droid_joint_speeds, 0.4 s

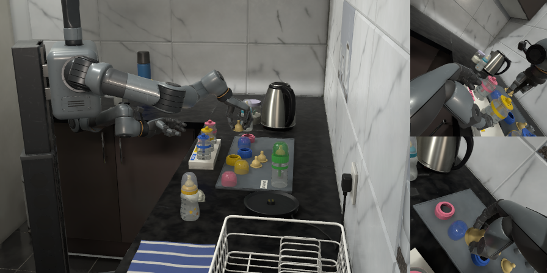R joints 68 39 -73 92 40 -70 78, 666 -26 113, 1 2 -100, 100 -4 1, 28, tips 17 24 123, 25 67 124, 6 69 125, -13 42 58. L joints -9 13 -59 128 107 80 -35, 428 -16 109, 90 -36 -25, -37 -93 0, 68, tips 16 -4 124, 27 -88 125, 6 -89 125, -13 -40 67. Torso joints 717. Base. Camera 138 -1927 727, 19 93 -32, 98 -20 -1

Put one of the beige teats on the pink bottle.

[0.07, 0.01, 0.06, 0.60, 0.00, -0.54, 0.37, 0.86, 0.000, 0.000, 0.000, 0.000, 0.000, 0.000, 0.000, 0.000, 0.000, 0.000, 0.000, 0.000, 0.00, 0.00, 0.00, 0.00, 0.00, 0.00, 0.00, 0.29, 0.000, 0.000, 0.000, 0.000, 0.000, 0.000, 0.000, 0.000, 0.000, 0.000, 0.000, 0.000, 0.001, 0.000, 0.000, 0.000]
